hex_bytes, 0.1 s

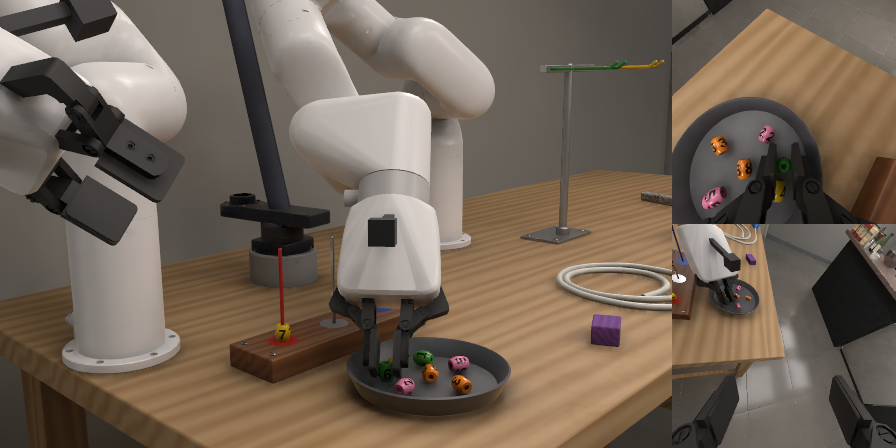R -126 71 457, 78 59 19, 50 -41 -76, 89. L 44 264 697, -9 80 -60, -99 0 16, 15. Camera 301, 0 20 98, 100 2 0

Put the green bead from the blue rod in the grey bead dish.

800800800800800800000800800800800800800B27
